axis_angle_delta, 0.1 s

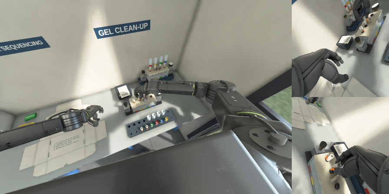R 509 -62 955, 3 3 -100, 74 67 4, 8, tips 13 27 104, 20 48 105, 5 47 105, -8 35 48, -18 34 43. L 417 196 983, 1 1 -100, -95 31 -1, 34, tips 13 -16 104, 20 -62 105, 5 -62 105, -9 -34 55, -18 -33 50. Base. Head -14 56. Camera 123 -16 1531, 54 -14 -83, -24 -97 0

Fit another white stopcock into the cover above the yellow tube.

right position: 0.9 -0.3 -0.6; rotation: 0.11 -0.99 -0.07 0.3; gripper: 0.0; thumb: 0.1 1.1 -0.3; index: -0.1 -0.5 -0.2; middle: 0.0 -0.5 -0.3; ring: 0.0 0.0 0.0; little: 0.0 0.1 -0.1
left position: 0.0 0.0 0.0; gripper: 3.4; thumb: 0.0 0.0 0.0; index: 0.0 0.1 0.0; middle: 0.0 0.0 0.0; little: 0.0 0.0 0.0
base: 0.0 0.0 0.0
